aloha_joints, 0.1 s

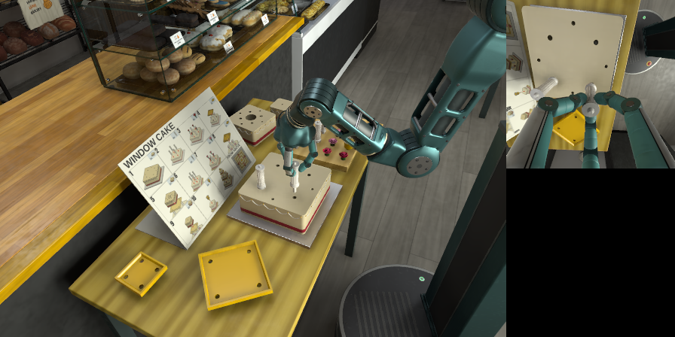R joints -1 8 124 -31 -102 -143, 428 -47 167, 0 0 -100, -64 77 0, 14, tips 0 -15 152, 13 8 152, -13 8 152. Torso joints 749. Base. Camera 442 666 782, 10 -75 -65, -100 -7 -7
[-0.025, 0.148, 2.157, -0.546, -1.788, -2.501, 0.10, 0.000, -0.015, 0.152, 0.013, 0.008, 0.152, -0.013, 0.008, 0.152, 0.749, 0.000, 0.000, 0.000]

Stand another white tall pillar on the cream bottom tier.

[-0.044, 0.150, 2.152, -0.551, -1.795, -2.485, 0.00, 0.000, -0.007, 0.148, 0.001, 0.001, 0.145, -0.002, 0.001, 0.145, 0.749, 0.000, 0.000, 0.000]
